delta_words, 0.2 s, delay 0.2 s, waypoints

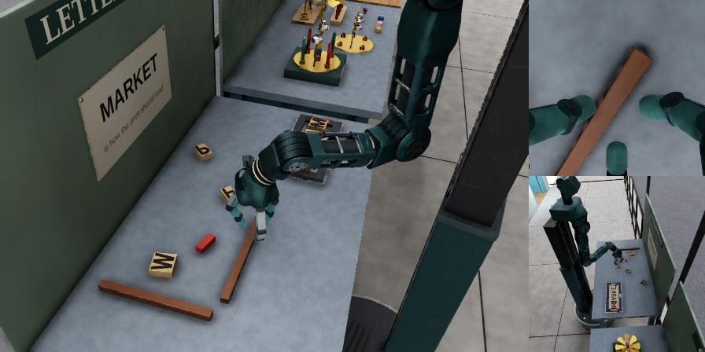R 11 777 739, 0 100 0, 96 0 -27, 41, tips 0 -29 152, 25 15 152, -25 15 152. Base. Camera 1674, 3 65 76, 100 -4 0

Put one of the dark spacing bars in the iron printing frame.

R right 1 down 26 tipaway 0 close 25t500514500i489493500m511493500 B500500500
